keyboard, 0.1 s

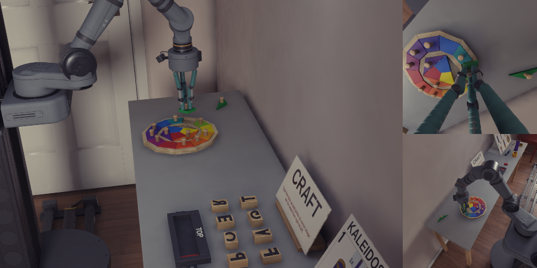R -88 799 1839, 0 100 0, -25 0 97, 14. Base. Camera 872, -2 44 90, 100 4 0

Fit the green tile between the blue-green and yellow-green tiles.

> d3 s4 q3 x14
